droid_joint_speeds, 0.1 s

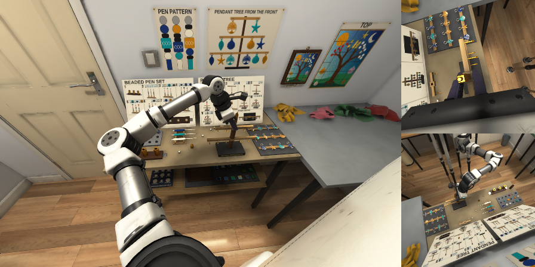R joints -14 93 73 99 71 79 25, 616 -390 165, -18 -47 -87, -93 36 0, 21. Torso joints 523. Base. Camera 246 -37 543, 68 -33 -66, -44 -90 0

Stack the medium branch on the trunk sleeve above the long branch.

[0.00, 0.00, 0.00, 0.00, 0.00, 0.00, 0.00, 0.69, 0.000, 0.000, 0.000, 0.00]
